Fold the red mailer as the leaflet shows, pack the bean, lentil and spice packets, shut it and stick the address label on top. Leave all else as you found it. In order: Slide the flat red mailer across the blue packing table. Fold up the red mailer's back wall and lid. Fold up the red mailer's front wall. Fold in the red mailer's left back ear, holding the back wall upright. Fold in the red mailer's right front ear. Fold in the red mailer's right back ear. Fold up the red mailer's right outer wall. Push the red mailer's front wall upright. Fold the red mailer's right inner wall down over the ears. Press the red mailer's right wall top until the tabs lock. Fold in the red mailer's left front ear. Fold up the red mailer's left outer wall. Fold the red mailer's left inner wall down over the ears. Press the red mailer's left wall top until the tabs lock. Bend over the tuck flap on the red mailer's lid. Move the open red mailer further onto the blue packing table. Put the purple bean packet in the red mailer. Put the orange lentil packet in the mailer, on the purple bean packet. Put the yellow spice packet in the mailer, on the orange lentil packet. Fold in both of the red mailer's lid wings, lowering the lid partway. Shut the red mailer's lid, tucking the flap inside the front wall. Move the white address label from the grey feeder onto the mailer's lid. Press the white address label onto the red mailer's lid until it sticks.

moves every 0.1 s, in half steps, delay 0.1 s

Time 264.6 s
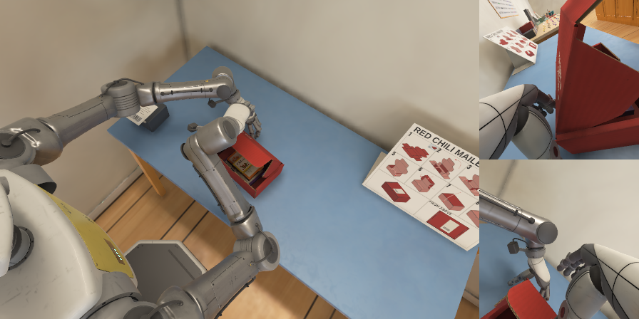C563 R505693378510597522541476588090t510498634i525605636m507604636r488605631e518702278 L511741405491599491411496545104t509510633i525387635m506387635r489387632e412682396

R478534477500498500500
R477552475t500499499
R477572475
R487566485 Li501501500
R499554496
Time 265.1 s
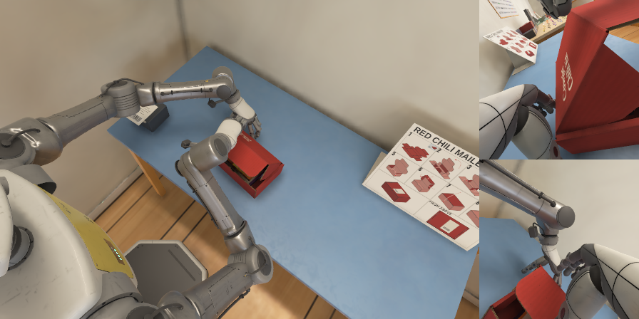C563 R499708372510597522540476588090t510498634i525605636m507604636r488605631e513711269 L511740405491599491411496545104t509510633i525387635m506387635r489387632e412682396

R507546506t500499500e500508482
R512542511
R519534516493500503500
R523528519486500507500 Li500499500
R522522523482500508500t500502501
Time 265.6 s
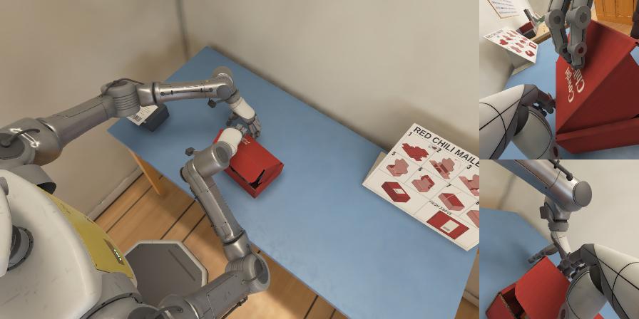C563 R502719375508598518541480589093t510495633i525605636m507604636r488605631e513711268 L511740405491599491411496545104t509510633i525388635m506387635r489387632e412681395

R522520521480500510500t500503501
R515514515482500508500t501505501
R507510506487500505500i500501500r500499500 L498498498
Rt500509502i500497501m500499500r500496500 Li501501500
R500502498498500502500t500510502i500494501m500498500r500495500
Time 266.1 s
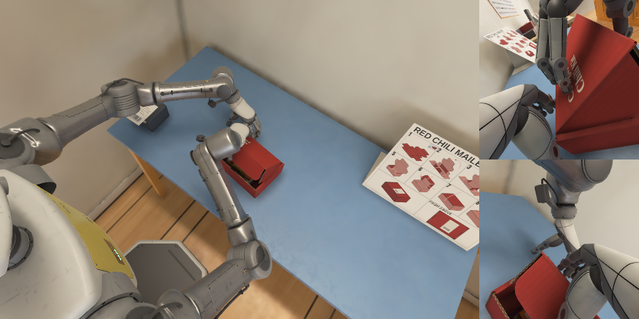C563 R505723379501600502542498591096t509494633i525608635m507604636r488604631e514707275 L511740405491599491411496545104t509510633i525387635m506387635r489387632e412681395

Rt500509502i500493501 Li501501500
Rt500508501i500492501
Rt500507501 Li501501500
Rt499506501 Li500502501
Rt499506501 Li500504501
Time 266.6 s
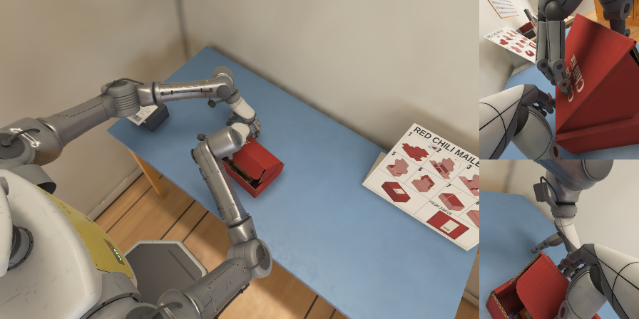C563 R506723379501600502542498591091t510497634i525606635m507603636r488600631e514707275 L511740405491599491411496545104t509510633i525388635m506387635r489387632e412682396

Rt499506501 Li500505501
R499506496502498498500t499505500 Li500505501
R501514496505498497500t499505500 Li501504501
R499518496507498497500t499505500 Li501505502
R499522494507498497500t499506501i500496501 Li501506502
R497522493505498497500t499505501 Li501507502
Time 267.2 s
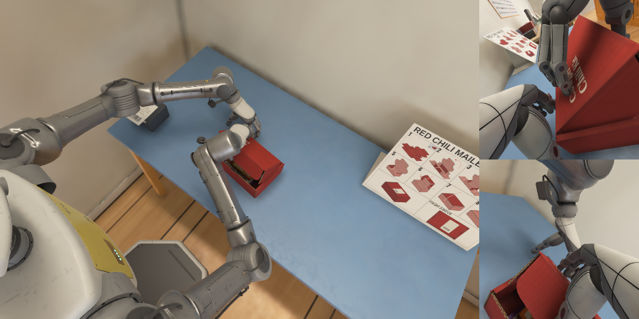C563 R506725379503600507541492591091t510497634i525605635m507602636r488600631e514709272 L511740405491599491411496545104t509510633i524392636m506387635r489387632e412681395

R495522493t499503501i500497501m500501500
R495520493493500503500t498503500 Li501505501
R497520495487500505500t498505500i500495501m500499500
R496518497484500507500t499506500i500493501m500497500 Li501503500
R497516495484500507500t500508501i499495501m500497500
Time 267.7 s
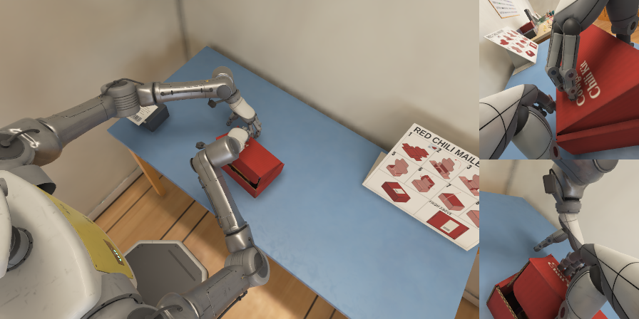C563 R505729378502600506541494591093t510496634i525606635m507605635r488600631e513710272 L511740405491599491411496545103t509510633i524395637m506387635r489387632e412681395

R497516495485498505500t500510502
R499516496489498504500t500510501
Rt500509501 Li502504501
Rt500510501i500493501 Li502505502
Rt500510501
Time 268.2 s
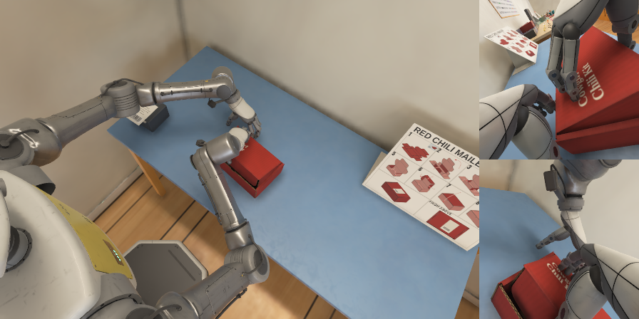C563 R504729378501600503541497591094t510497634i524607635m506607634r488600631e513709272 L511740405491599491411496545102t509510633i524395636m506387635r489387632e412681395

R497516495489498504500t500508501i500494501m501496501r500501500 Li502505501
R493518492487498505500t500503501i500498501m500499501r500505500
R486520487t499498500i500500501m500501501r500508500 Li502502500
R482518480493498505500t500497500i500500501r500508500
R480516479496498501500i501498501m501499502 Li502500500
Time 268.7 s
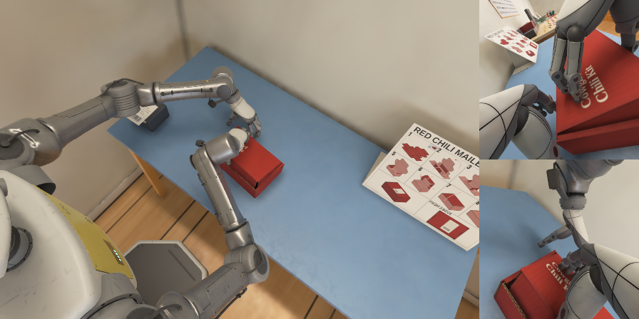C563 R503731376500600500541500591100t509494633i524610635m505611634r488606631e512711271 L511740405491599491411496545101t509510633i525397637m506387635r489387632e412682395

R483514482498498500500m502497502e500506490
R486516487502500500500m502495501e500506488 Li500499500
R492516490504500499500m501494501e497508485
R497512493505498497500m501494501
R497512495504498499500m500494501
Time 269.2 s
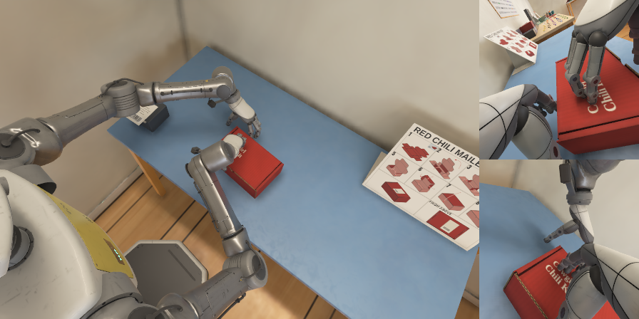C563 R500734373502600504541496591100t509493633i525608636m507611635r488609631e511713267 L511740405491599491411496545102t509510633i525396637m506387635r489387632e412681396

Rm500493501 Li500499500
R497510495498500502500
Rm500492501 Li500499499
Li500499499
R499506496t500502500m500493501r500499500 Lt500497501i500499500m500501500
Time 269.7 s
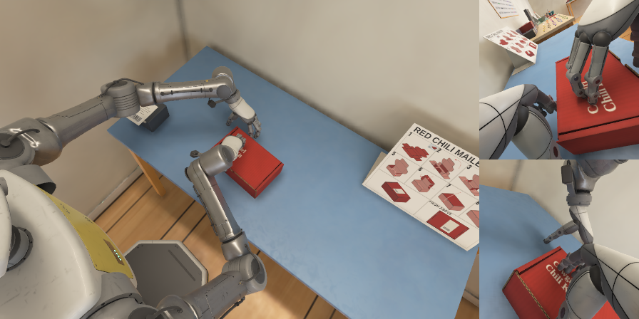C563 R500734373503600507540493591100t509493633i525608636m507611635r488609631e511714266 L511740405491599491411496545102t509510633i525396637m506387635r489387632e412681395

R499480496t501505500i500496500r500496500 L502470511t501493501i500500499m500504500r500504500
R499442496t501508500i500493500m500491501r500493500 L504432527t502490501i500504499m500508500r500507500
R508422483t502510500i500490500m500492500r500490500 L488420528t502489500i500507499m500510500r500510500
R520428463t502510501i500490500m500491500r500489500 L462428517t502491499i500508499m500511500r500510500
R529436451t502510501i500490500m500489500r500489500 L447438509t501491500i500509500m500511500r500511500
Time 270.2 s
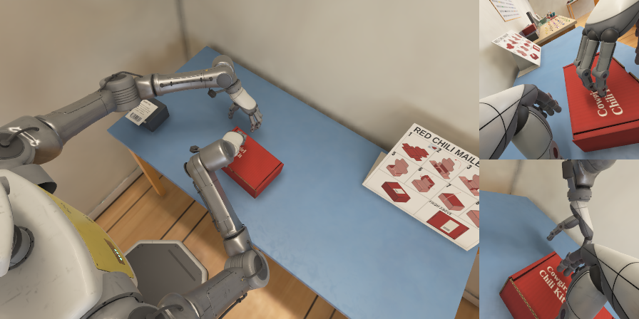C563 R502723371502600505540494591081t511503634i525599636m507601635r488600631e515711268 L510728410492599491411496545083t511498634i525400636m506396635r489396632e409675400

R533440450t502511500i500490500m500489500r500489500 L445442509t502491500i500510500m500511500r500511500
R524460464t502509500i500489500m500489500r500489500 L462460506t502490500i500510500m500511500r500511500
R510482484t501508500i500489500m500489500r500490500 Lt502490500i500511500m500511500r500511500
Rt500502500i500495500m500495500r500495500 L498498500t502490500i500511500m500511500r500511500
R500498498t500502500i500496500m500495500r500496500 Lt502490500i500511500m500511500r500511500
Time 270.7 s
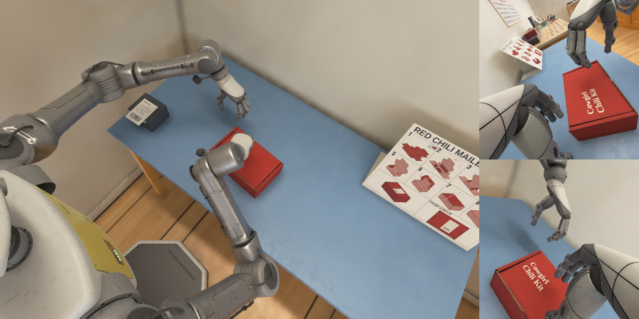C563 R507713363502600505540495591050t513517634i525582636m507584636r489583631e519709265 L500718412492599491411496545052t513484634i525416636m506414635r489413632e401673404

Rt501503500 Lt501491500i500505500m500505500r500505500
Rt501504500 Lt500498500i500504500m500505500r500506500
Ri500498499m500498499 Lt500498500m500504500
Ri500500499m500500499 Li500503500m500501500
Ri500501500m500501500 Lt500501500i500501500m500501500
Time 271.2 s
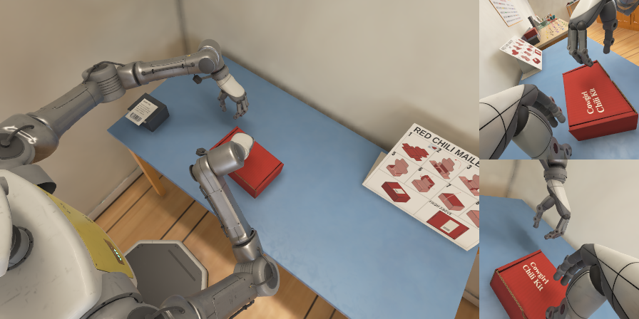C563 R507713363502600505540495591042t514521634i525579635m507580635r489581631e519708265 L500718412491599491411496545034t514475634i525425636m506424635r489424632e401673404

Rm500501501 Lt500499500m500501500 B494502499
Lt500493499i500504499m500503499 B483505498
R495496495 Lt500500501i500499500m500501500 B469509496
Lt500500501 B457512495
Lt500502500 B448514494
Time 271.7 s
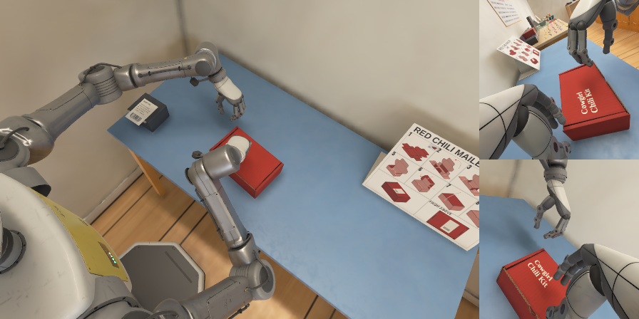C563 R500713357502600504541495591043t514521634i525581635m507581636r489581631e508709257 L494719407491599491411496546030t515473634i525427635m506426635r489424632e390673398

B444516493
L500500498 B444516493
B448514493
B456512494
B467510496
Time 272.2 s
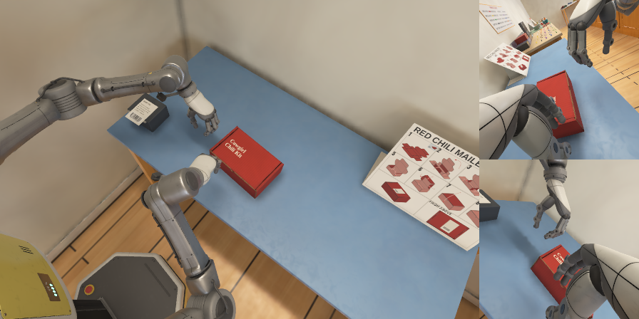C563 R476713340503600505543495590043t514521634i525581635m507581636r489581631e483708241 L470718389491599491413496548032t515473634i525425636m506425635r489424632e369673383

B481506498
hold
hold
hold
hold
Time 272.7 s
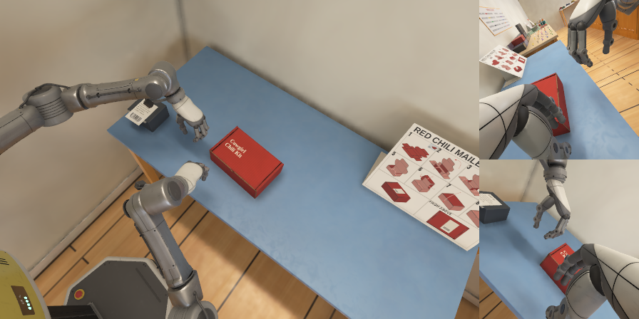C563 R471714337502600504544495590043t514521634i525581635m507581636r489581631e478708238 L466719386491599491413496549032t515473634i525425636m506425635r489424632e366673381

hold
hold
hold
hold
hold
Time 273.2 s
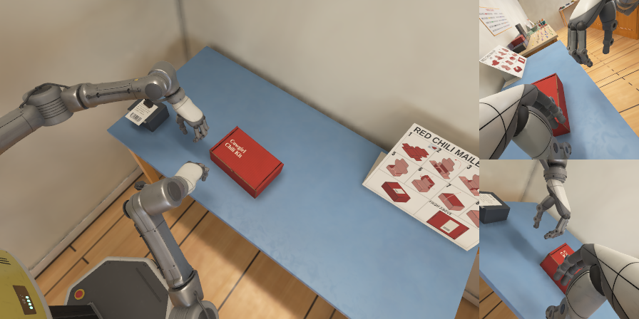C563 R470713336503600505544495590043t514521634i525581635m507581636r489581631e478709238 L465718386491599491413496549032t515473634i525425636m506425635r489424632e365673381

hold
hold
L498502500502496500500
L501510506504492499500
L503518513506486499500e502518492
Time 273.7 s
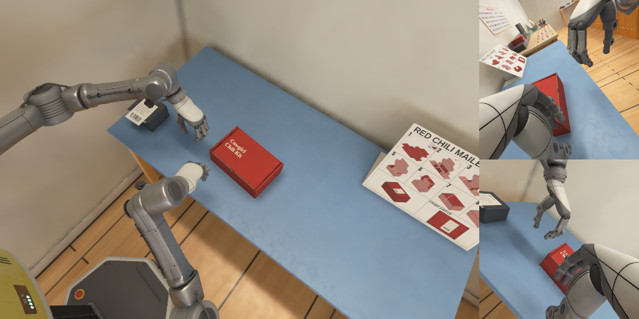C563 R470713336503600505544495590043t514521634i525581635m507581636r489581631e478709238 L465719386491599492412496547032t515473634i525425636m506425635r489424632e364673381

L504526519509482498500e499528487
L505532524511476496500e495534485
L504538527511470494500e489540483
L504540531514466491500e486546481
L503540535517464487500e481554476
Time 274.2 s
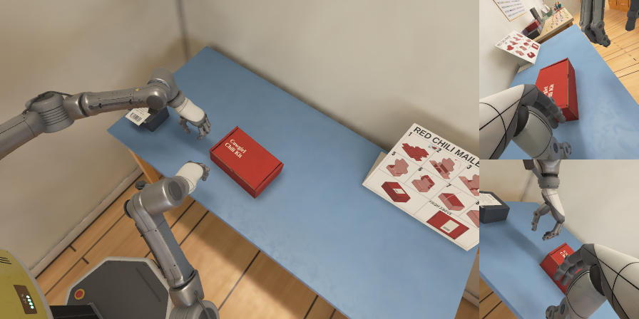C563 R470713336502600505544495590043t514521634i525581635m507581636r489581631e478709238 L467728394495600499404496526032t515473634i525425636m506425635r489424632e361683378

L502536537520462484500e477556473
L499534535519460479500e474560468
L497526534519460475500e469562463
L492520529520462472500e466564458
L490512520521464468500e462564455
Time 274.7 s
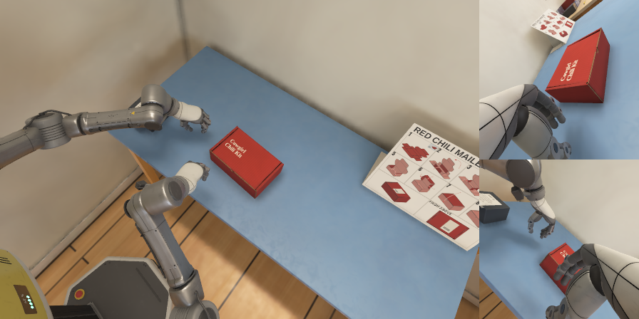C563 R470713336502600505544495590043t514521634i525581635m507581636r489581631e478708238 L467736405510598515401511490032t515473634i525425636m506425635r489425632e353698369

L481502512520468465500e457564450
L471498504518470465500e450562447
L446498505515468466500e437554448
L414504511512466470500e418546452
L382508518509460475500e399534456
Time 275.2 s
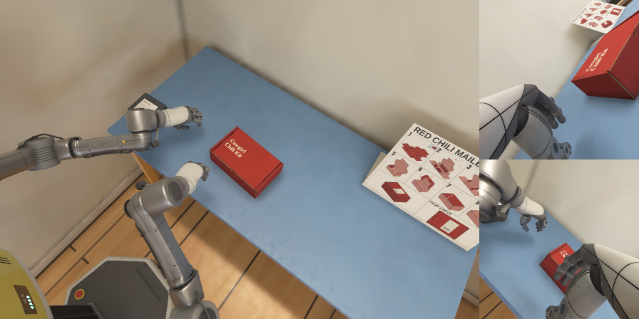C563 R470713336502600505544495590043t514521634i525581635m507581636r489581631e478708238 L458736409530588536416543466032t515473634i525425636m506425635r489425632e336713356

L361506520507458477500e388520460
L352500514509460477500e382508459
L356492505511466478500e384498459
L369484493513472476500e391490463
L384478480515478477500e399482465
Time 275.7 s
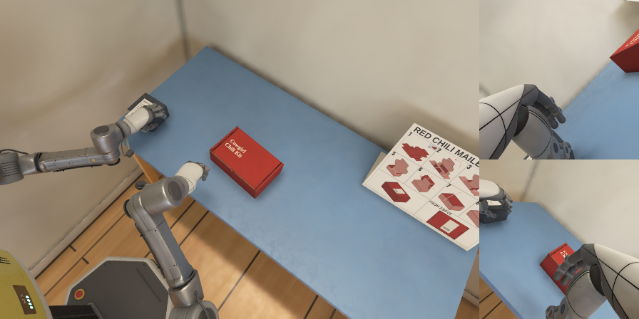C563 R470713336502600505544495590043t514521634i525581635m507581636r489581631e478709238 L422736413533578553444562445030t515472633i525425636m506425635r489425632e304714345

L397474474515484479500e408476469
L410472471514490481500t499503501e420472471
L430474465512496482500e434474474
L446476464510500484500e445476478
L460480465509502486500e457478483
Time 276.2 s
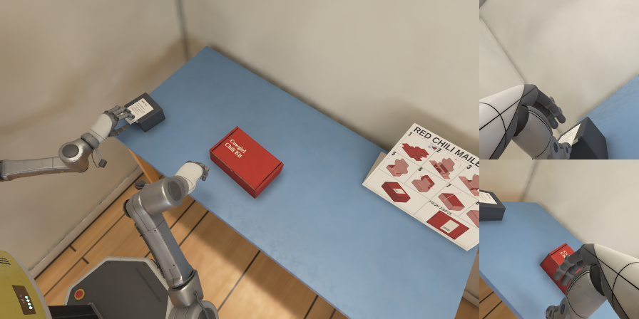C563 R470713336503600505544495590043t514521634i525581635m507581636r489581631e478708238 L398729406540564566462577448032t515474634i525425636m506425635r489425632e283708337

L472482470506504489500e466482487
L480486477504502493500e477486491
L488492487503502495500
L495496493
hold
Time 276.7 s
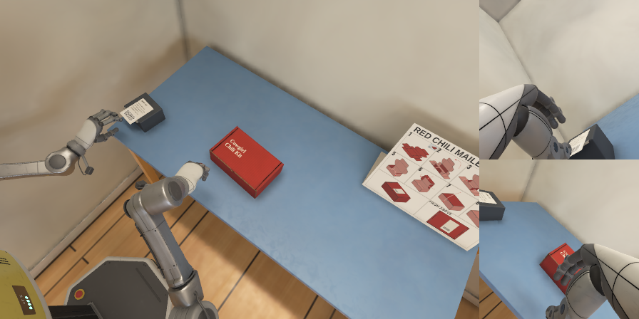C563 R470713336502600505544495590043t514521634i525581635m507581636r489581631e478708238 L393725400547557567468582453033t515474634i525425636m506425635r489425632e277704334

hold
hold
Le507520477
Le513540450
Le517548438
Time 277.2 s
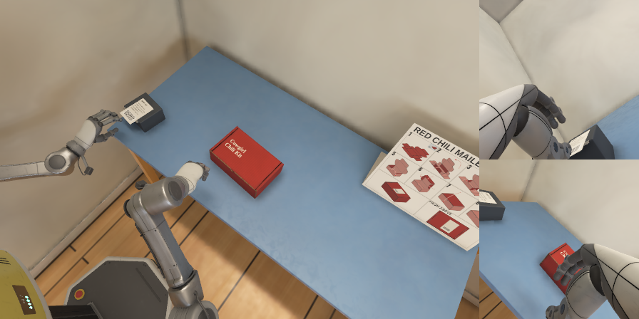C563 R470713336502600504544495590043t514521634i525581635m507581636r489581631e478708238 L393725400547557567468582453033t515474634i525425636m506425635r489425632e278708329

Le522548435
Le527544438
Le521528459
hold
hold
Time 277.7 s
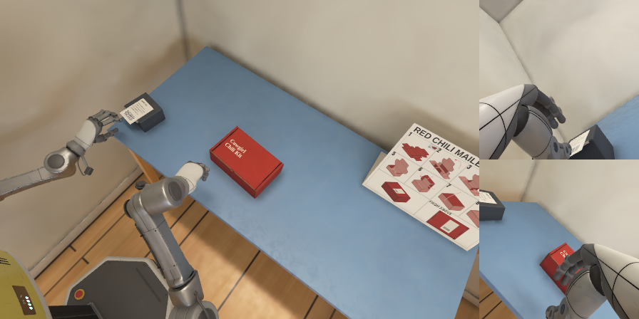C563 R470713336502600505544495590043t514521634i525581635m507581636r489581631e478708238 L393725400547557567467582453033t515474634i525425636m506425635r489425632e283717316

L487510514505498497500
L473522529509496496500
L468528536509496494500
L472530537508496493500
L495536532505498495500
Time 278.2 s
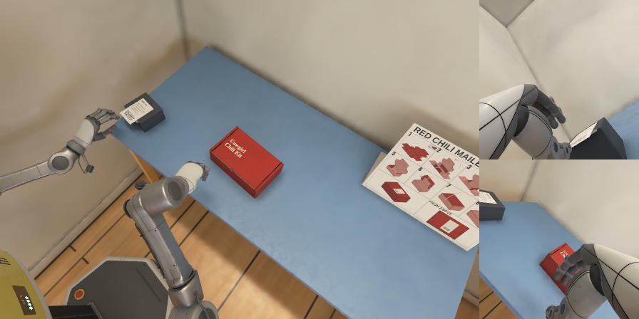C563 R470713336503600505544495590043t514521634i525581635m507581636r489581631e478708238 L387731408547551572473586457032t515474634i525425636m506425635r489425632e281714320

L517540526
L524526521
L521510515
L519502514
L518500514
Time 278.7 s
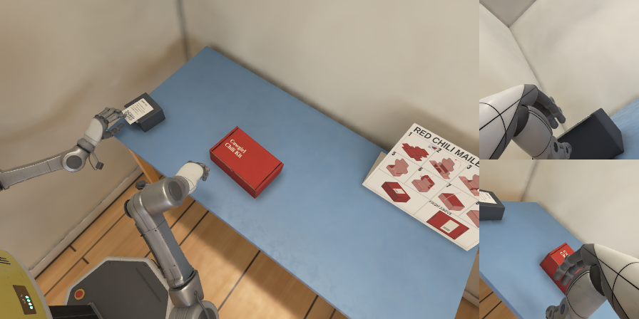C563 R470713336503600505544495590043t514521634i525581635m507581636r489581631e478708238 L392738414547550573473587458032t515474634i525425636m506425635r489425632e287715327

L518500514
L518502514
L512500509
hold
hold
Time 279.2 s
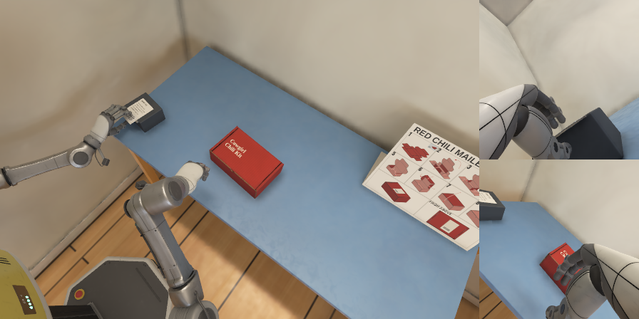C563 R470713336502600504544495590043t514521634i525581635m507581636r489581631e478708238 L395738418547550573473587458032t515474634i525425636m506425635r489425632e291716330

hold
Lt501496500i500504500m500503500r500504500
Lt501494500i500505500m500505500r500506500
Li500506500r500506500
Lt501495500i500506500m500505500r500506500
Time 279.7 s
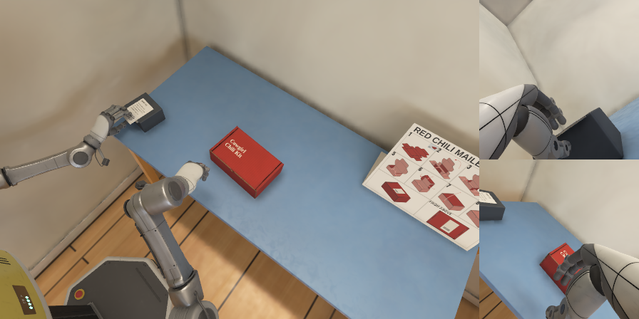C563 R470713336502600505544495590043t514521634i525581635m507581636r489581631e478708238 L395738418547550573473587458023t515469634i525430636m506429635r489430632e291716330

Lt501496500i500506500m500505500r500506500
Lt501496500i500506500m500505500r500506500
Lt501496500i500506500m500505500r500506500
Lt501496500i500506500m500505500r500506500
Lt501496500m500505500r500506500
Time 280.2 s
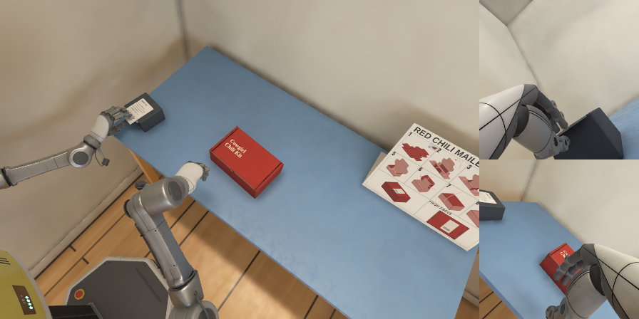C563 R470713336503600505544495590043t514521634i525581635m507581636r489581631e478708238 L395738417547550573473587458009t516463634i525438636m506437635r489439632e291716330

Lt501496500i500501499m500505500r500506499
Lt501496500m500503500
Lt501496500m500500499r500501499
Lt501496500
Lt500499500m500502499r500501499
Lt500495498i499504499m500505499r500502499
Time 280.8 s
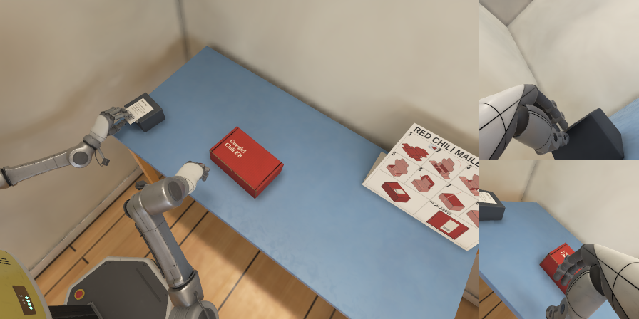C563 R470713336503600505544495590043t514521634i525581635m507581636r489581631e478708238 L395738417547550573473587458003t517458635i525438635m506438635r489441632e291716330

Lt501490496i499507498m500506498r500503499
Lt501487495i498508497m500507497
Lt501488495
Lt500489496r500503499
Lt500490496
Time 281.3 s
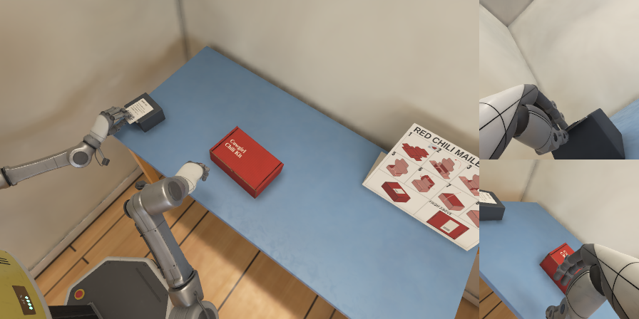C563 R470713336503600505544495590043t514521634i525581635m507581636r489581631e478708238 L395738418547549573473587458000t518455633i524441635m506439636r489442631e291716330

Lt500490496i500506498
Lt500490496
Lt500490496
Lt500490496
Lt500490496r500503499
Lt500490497
L499496496t500490497
L495490493t500490496i499505498
L492480490t499490496
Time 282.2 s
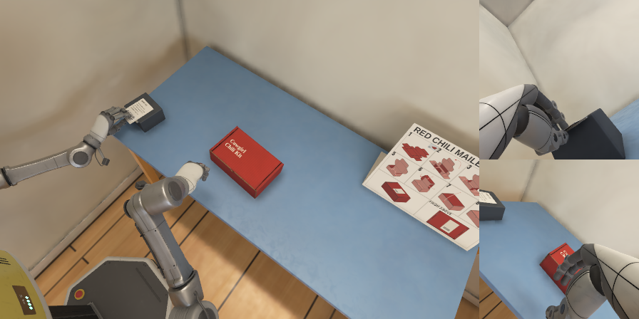C563 R470713336502600505544495590043t514521634i525581635m507581636r489581631e478708238 L395737418547549573473587458000t518455633i525441635m506440635r489442631e290716330

L489470485t499490496m500505498r500504498
L484454480t499490497i499505498r500502499
L478438477t499491497
L476432477t499492497
L482438480t499491497i499506498
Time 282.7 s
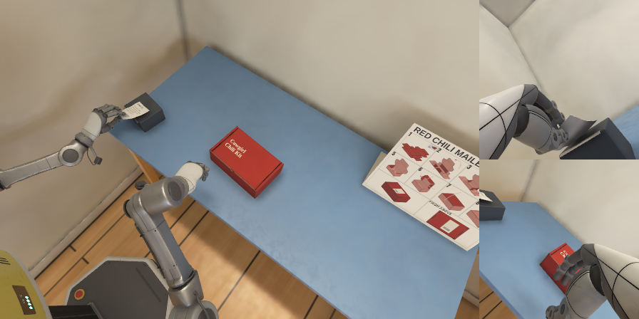C563 R470713336502600505544495590043t514521634i525581635m507581636r489581631e478708238 L391726413547550573473586458000t518454633i525441634m507442635r489445630e285716323

L485444485t499491497
L485446485t499491497
L503454468t499491497
L531470441502502500500t498491497
L551482421502502498500t498491497e527526477
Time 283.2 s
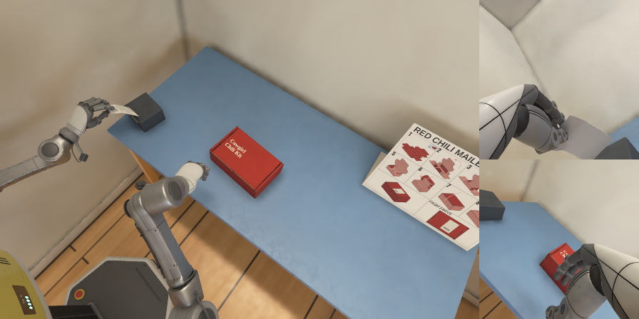C563 R470713336503600504544495590043t514521634i525581635m507581636r489581631e478708238 L389713407547550572473586458000t518454633i525441635m507442635r489445630e284717317

L559484414502502498500t498491497
L559484414502504498500t498491497
L559484414502504498500t498491497e540528474
L557484414502504498500t498491497e542528474
L556486416502506498500t498491497i499507498e545528471
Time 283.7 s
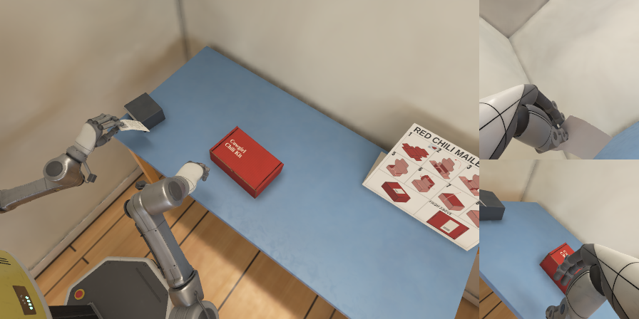C563 R470713336503600505544495590043t514521634i525581635m507581636r489581631e478708238 L405709384549549572473587460000t518454633i525441635m507442635r489445630e294725309

L559486414t498491496e550528467
L559484414500504500500t498490496m500504499e552526466
L557486414500506500500t498490496e554524464
L556486416502506498500t498490496e552522464
L542488435t498490496e543514472
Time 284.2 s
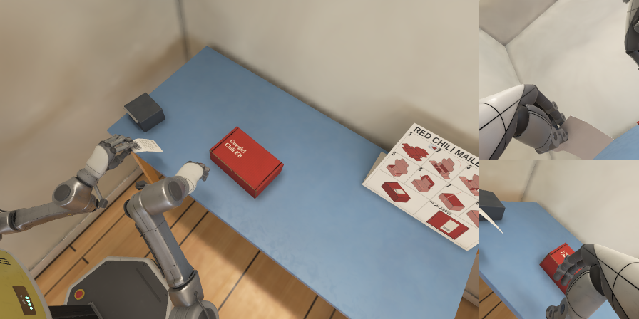C563 R470713336502600504544495590043t514521634i525581635m507581636r489581631e478708238 L421706362552548571471588462000t518454633i525442635m507442635r489445630e308732299

L521494468t498490496
L504498493t498489496m499504498
Lt498489496
Lt498489496
Lt498489496
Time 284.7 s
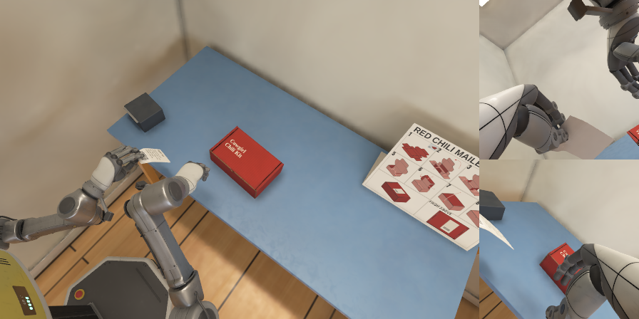C563 R470713336502600505544495590043t514521634i525581635m507581636r489581631e478708238 L426704356553547570472588463000t518455633i525442635m506442635r489445630e311732298

Lt498489496
L498500498t498489496
Lt498490496
L498500500t498490496
Lt498490496
Lt498490496
Lt497490497
Lt497490497 B506499498
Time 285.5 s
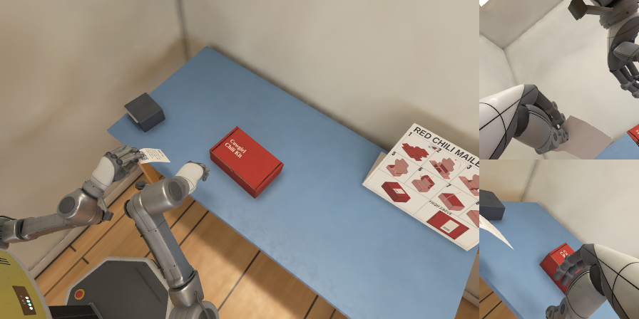C563 R470713336502600505544495590043t514521634i525581635m507581636r489581631e478708238 L426705356553547570471588463000t518455633i525442635m506442635r489445630e310732298

Lt497489497 B518496495
Lt497489496 B531493491
Lt497489496 B540491488
Lt497489495i498507497 B548489486
Lt497490496 B553487484
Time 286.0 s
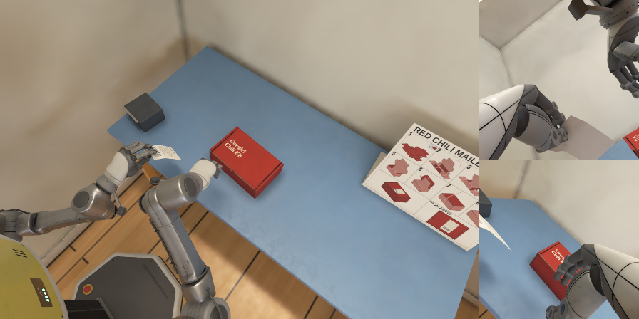C563 R486713340503600504547495588043t514521634i525581635m507581636r489581631e494708243 L442705362556547569470588464000t518454634i525442635m506442635r489445630e328732309

L499498496t497490496 B553487484
Lt497489496 B550488485
Lt497489496m500504499 B545490487
Lt497489496 B537492489
Lt497489496 B525495492
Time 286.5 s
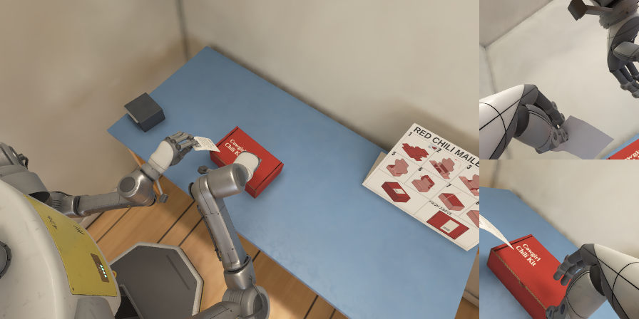C563 R516713347503600504551495586043t514521634i525581635m507581636r489581631e516708248 L473705370559547566468588465000t518455634i525442635m506442636r489445630e354732322

Lt497489496 B513497496
Lt496489496
Lt496489496
Lt496489496m500504498
Lt496489496
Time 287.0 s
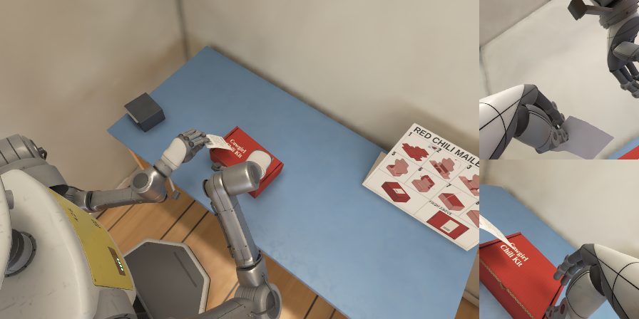C563 R520713347503600504552495585043t514521634i525581635m507581636r489581631e519708249 L478704371560547565468588466000t518455634i525442635m506443636r489445630e358732324

Lt496489496
Lt496489496
Lt496489496
Lt496489496
Lt496489496
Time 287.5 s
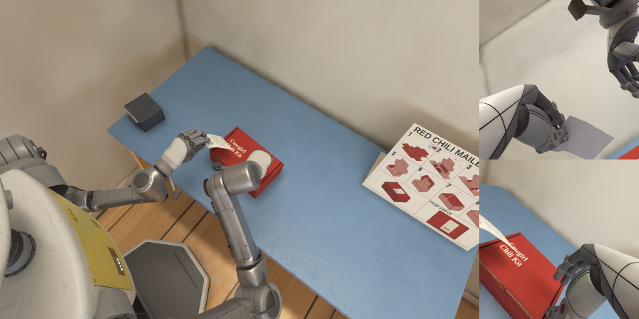C563 R521713348503600504552495585043t514521634i525581635m507581636r489581631e519708249 L479705371560547565468588466000t518455634i525442635m507443636r489445630e358732324

Rt500501500i500499500m500498500r500499500 Lt496489496
R515500507500488500500t501504500i500495500m500495500r500496500 L517500495502496500500t496489496
R535502518500474502500t501505500i500495500m500494500r500495500 L541502490505492503500t496489496i499506498e555512501
R550504523498466502500t501505500i500495500r500495500 L556506485507490506500t496489496e568510526
R552502523498462502500t500502500i500498500 L558506486507490506500t495489496e572506548
